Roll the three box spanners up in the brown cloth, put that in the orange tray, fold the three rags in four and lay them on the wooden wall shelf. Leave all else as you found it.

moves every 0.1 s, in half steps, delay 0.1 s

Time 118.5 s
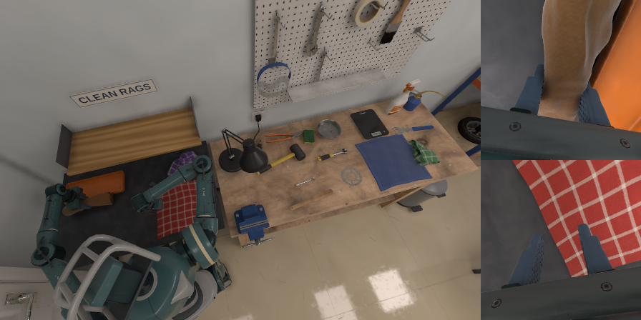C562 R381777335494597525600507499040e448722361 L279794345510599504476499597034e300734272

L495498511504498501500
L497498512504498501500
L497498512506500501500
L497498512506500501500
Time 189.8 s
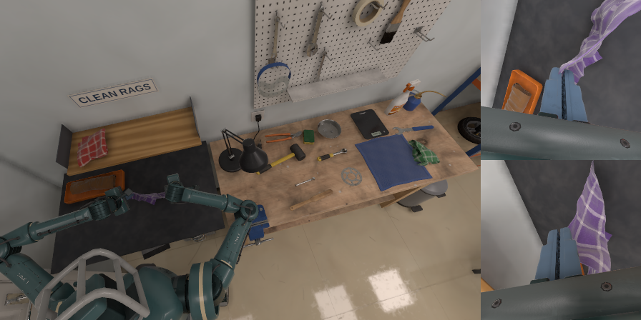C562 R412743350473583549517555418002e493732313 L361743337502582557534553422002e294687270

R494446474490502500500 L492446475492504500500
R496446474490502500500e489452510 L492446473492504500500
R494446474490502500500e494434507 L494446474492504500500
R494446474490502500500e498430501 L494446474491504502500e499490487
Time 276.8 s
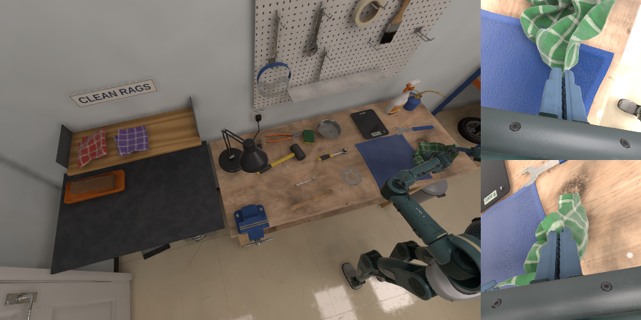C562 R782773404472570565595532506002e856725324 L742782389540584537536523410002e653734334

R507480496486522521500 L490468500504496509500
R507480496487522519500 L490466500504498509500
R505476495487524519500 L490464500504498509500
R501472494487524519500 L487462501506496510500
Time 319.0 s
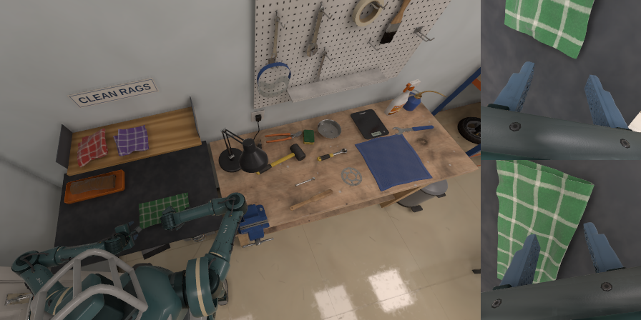C562 R404792325487593534567533433052e485733319 L349792308489587548528549418060e283734263

R477492509493470488500 L471488501497496497500
R477492509493472488500 L471488501497496497500
R480492507493472488500 L471488501495496497500
R480492507493472488500 L471488501495496497500
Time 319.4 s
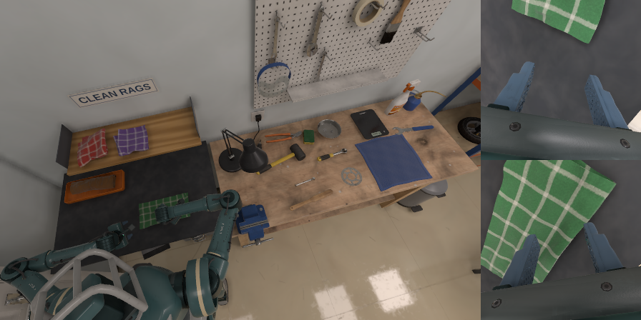C562 R399791327490596526583523448052e479730322 L343789308489588545531546417060e279730257

R479492509493472488500 L471488499497496497500
R477494509493472488500 L471488499497496497500
R477494509493472488500 L471488501497494497500
R480498507492472490500 L471488501497494497500
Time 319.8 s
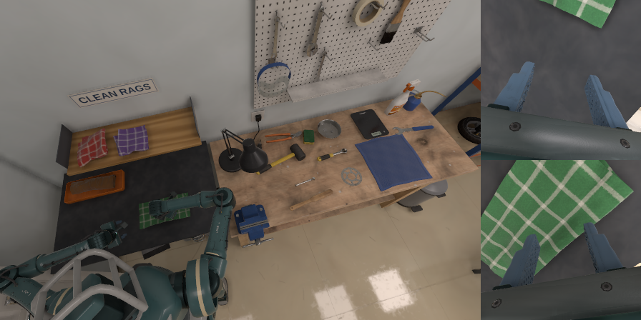C562 R394789329494598518593512466052e472727323 L336786308490590542535543417060e276727250

R478504507492470492500 L471488499497494497500
R477508509493470494500 L471488499495494497500
R477508509493470496500 L471490499495494497500
R477510509493470496500 L473490500497494495500
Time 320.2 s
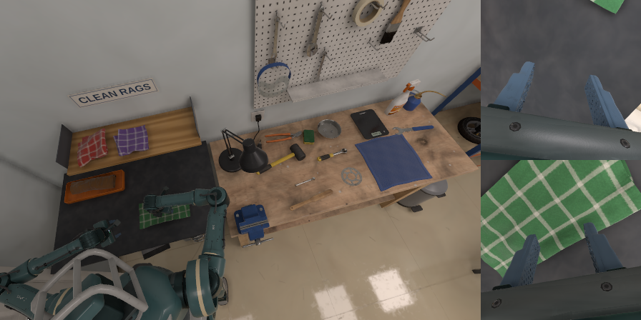C562 R389790331496599511599505488052e466726324 L330784308490592539540539417060e274725244

R478510507493470494500 L474492498499492496500
R478510507493470494500 L478492499499494498500
R480508507493472496500 L482494498499496498500
R486506507495480497500 L488496499499496498500
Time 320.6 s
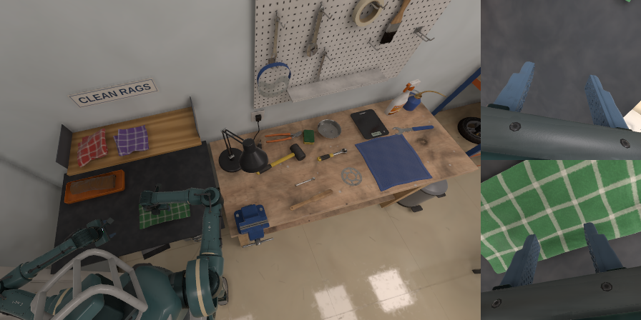C562 R384792333499600504599501511052e459727324 L325782308491592537544537418060e273724239

R491504504498488500500 L492498500
R496502501498494500500
hold
hold
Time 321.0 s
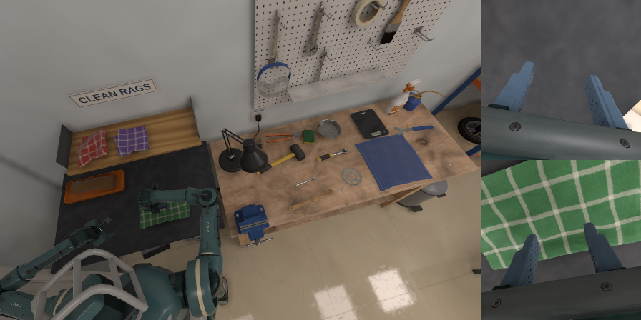C562 R382793333500600501598500519052e456728324 L323781308491593537546536419060e272723237

R500500500
hold
R500504500
R498510501500498500500
R498520501500496500500
R498528501500496500500
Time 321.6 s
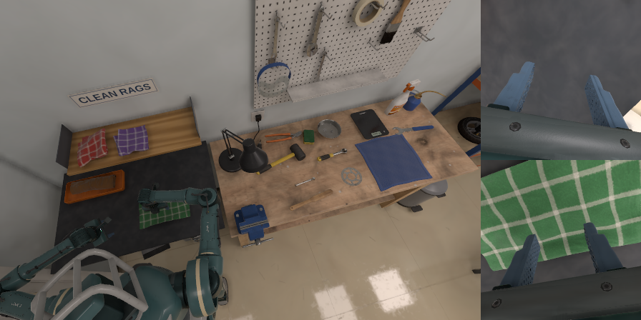C562 R382794333500600502598500519052e456728324 L323781308491593537546536419060e272723237

R495530503500496500500
R495530503500494500500
R495530503
R497530503498496500500
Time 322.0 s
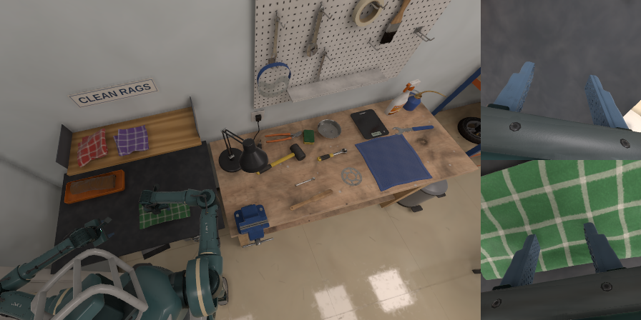C562 R381800334500600501597500523052e454732323 L323781308491593537546536419060e272723237

R498522501498496500500
R498514501
hold
hold
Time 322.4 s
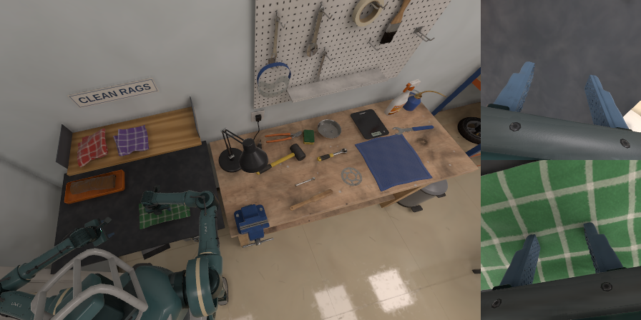C562 R381805335500600500597500525052e453734323 L323781308491593537546536419060e272723237

hold
R500502500
R500504500
R502508500
R500508500
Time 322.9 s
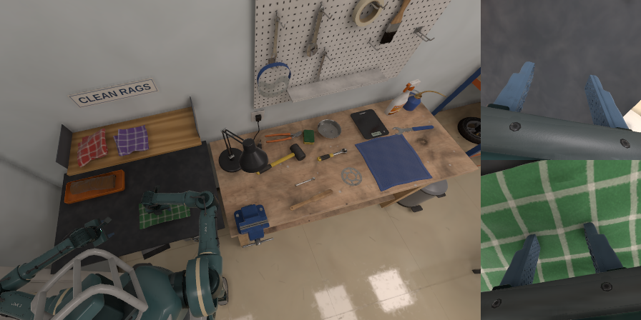C562 R381806335500600501597500525052e453735322 L323781308491593537546536419060e272723237

R500510500
hold
R502508500500500500493
hold
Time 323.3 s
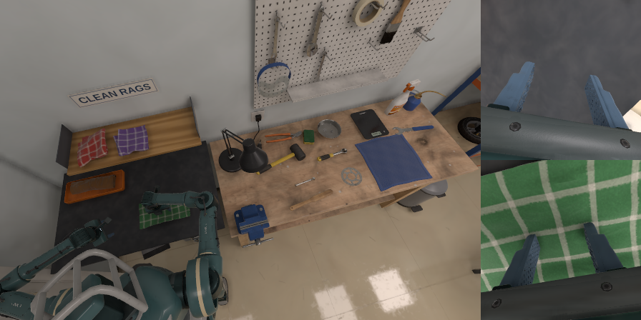C562 R381806335500600501597500525052e453735322 L323781308491593537546536419060e272723237

hold
hold
R500508500500500502494
hold
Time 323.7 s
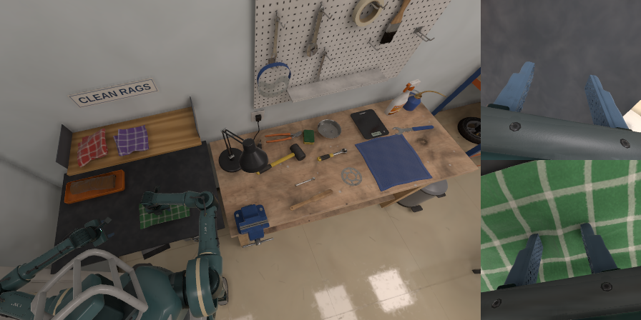C562 R381806335500600501597500525046e453735322 L323781308491593537546536419060e272723237

hold
hold
R500506498498500500493
hold
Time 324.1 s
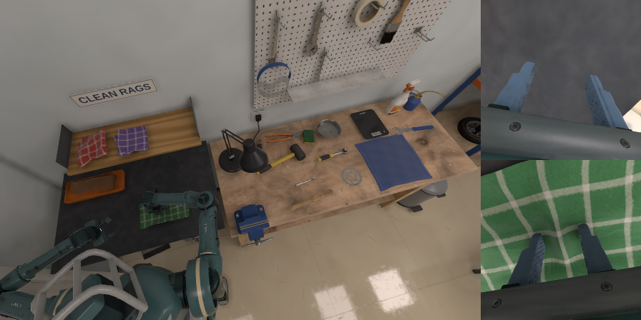C562 R381806335500600501597500525034e453735322 L323781308491593537546536419060e272723237

R498508500
hold
R498508500500500502494
hold
R500506498
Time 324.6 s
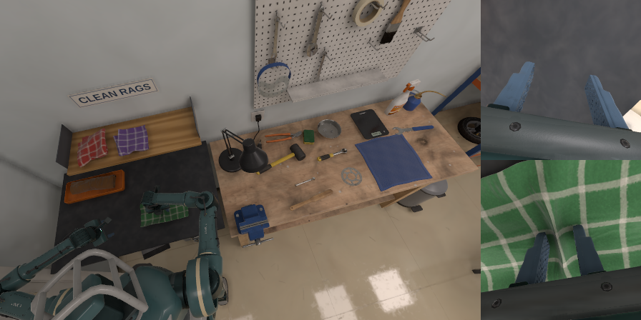C562 R381806335500600501597500525028e453735322 L323781308491593537546536419060e272723237

hold
R498508500500500500494
hold
hold
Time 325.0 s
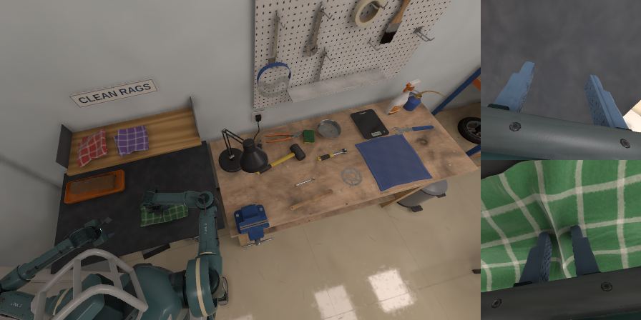C562 R381806335500600501597500525023e453735322 L323781308491593537546536419060e272723237

R500508498
R500508498500500502493
hold
hold
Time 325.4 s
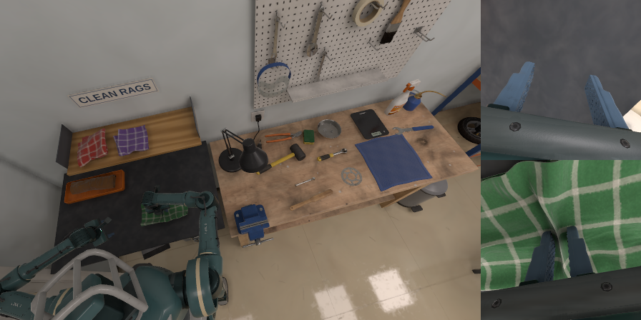C562 R381806335500600501597500525016e453735322 L323781308491593537546536419060e272723237

hold
R500506500500500500492
R500508500500500500492
hold
R500508498498500500495
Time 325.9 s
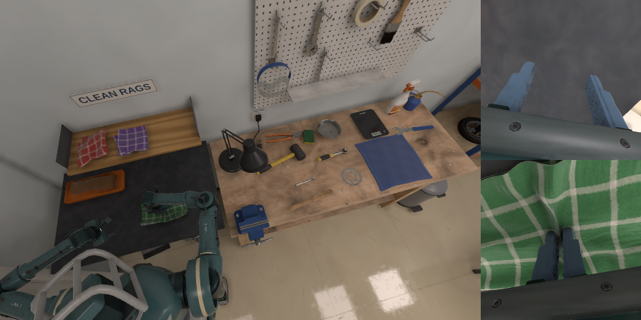C562 R381806335500600501597500525007e453735322 L323781308491593537546536419060e272723237

hold
hold
hold
hold
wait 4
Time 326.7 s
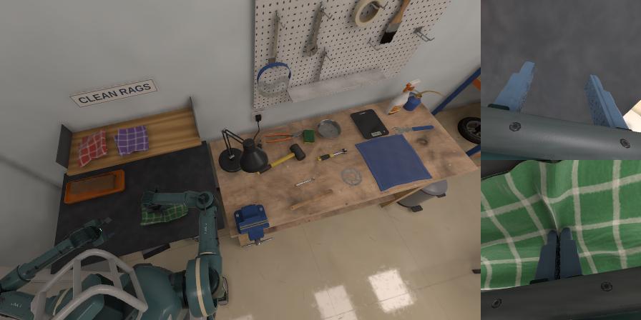C562 R381806335500600500597500525002e453735322 L323781308491593537546536419060e272723237

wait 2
R500500500
R502500500
R502492500
R502482499
R500476500
R500476500
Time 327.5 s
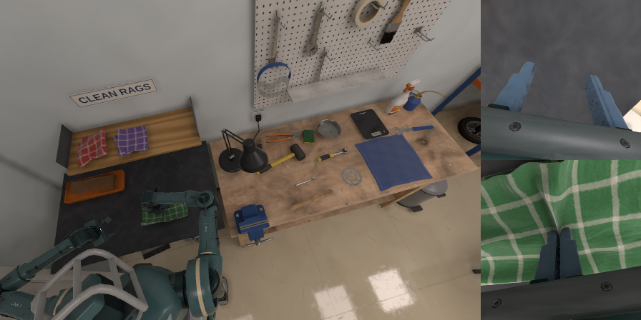C562 R381803334500600500597500525002e453734323 L323781308491593537546536419060e272723237

R500476500
R500478500
R500484502
R500490502
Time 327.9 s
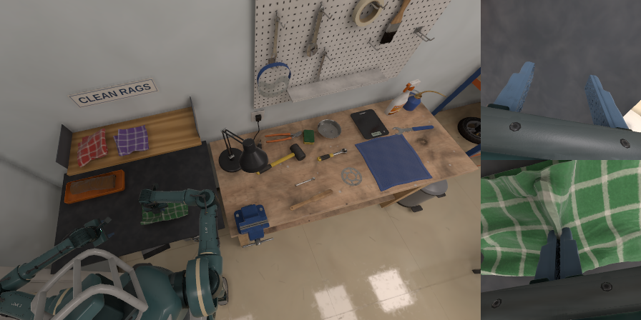C562 R381798334500600500597500525002e454731323 L323781308491593537546536419060e272723237

hold
R500498500500498500500
hold
hold
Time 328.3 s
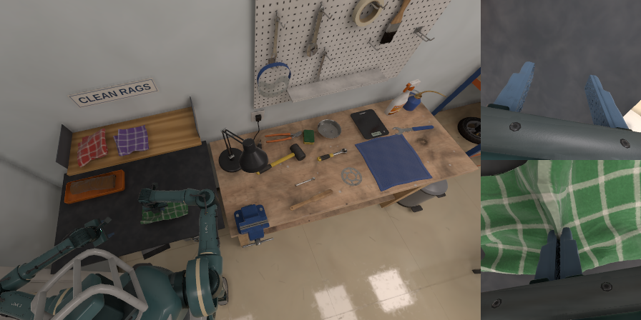C562 R381797335500600500597500526002e454730323 L323781308491593537546536419060e272723237

R500496500
R500490500
R501482502
R501476502
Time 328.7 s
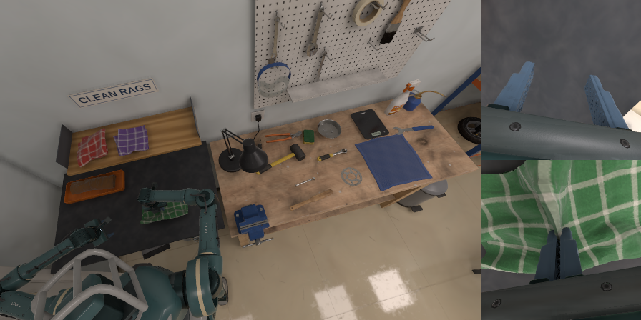C562 R381796335500600500597500526002e454730323 L323781308491593537546536419060e272723237

R500470502
R500468502502502500500
R500470502
R500474502
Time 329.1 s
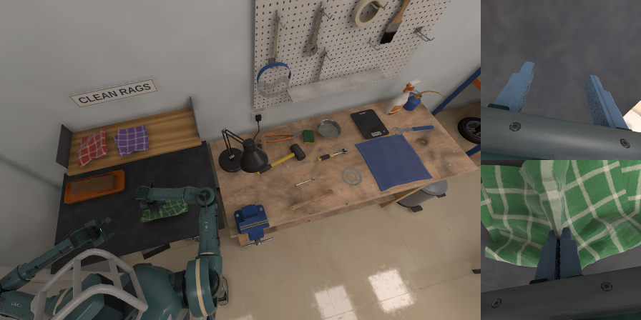C562 R381789335500600501597500525002e455727324 L323781308491593537546536419060e272723237

R500480502
R500486502
R500494500
hold
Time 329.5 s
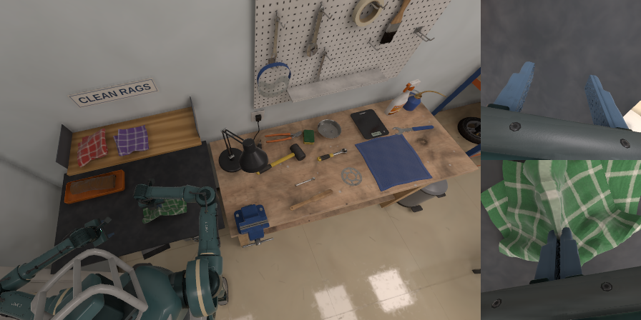C562 R381785336500600501597500525002e455724324 L323781308491593537546536419060e272723237

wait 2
R500504498
R500510498
R500520498
R500526498
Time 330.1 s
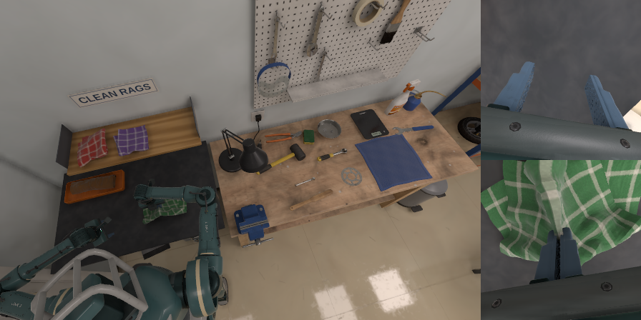C562 R381786335500600501597500525002e455725324 L323781308491593537546536419060e272723237

R499530498
R499532496
R501532496498500500500
R500530498
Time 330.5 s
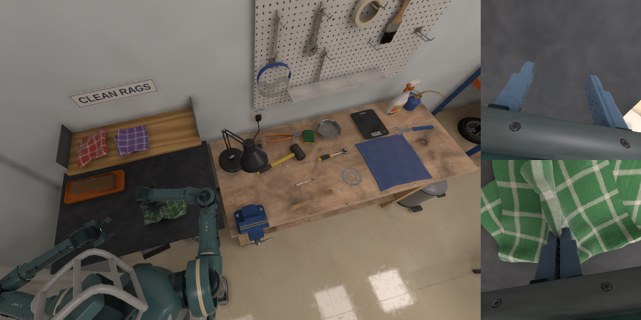C562 R381794334500600501597500525002e454729323 L323781308491593537546536419060e272723237

R500532498
R500532498
R500530498
R500528498
